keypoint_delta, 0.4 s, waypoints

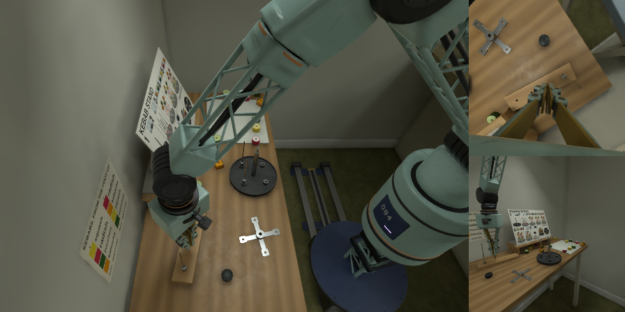R -99 785 327, 0 100 0, -68 0 -74, 3. Base. Camera 874, 4 77 64, 100 -5 0

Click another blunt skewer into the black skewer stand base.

R594410594498501498505501504 B500500500
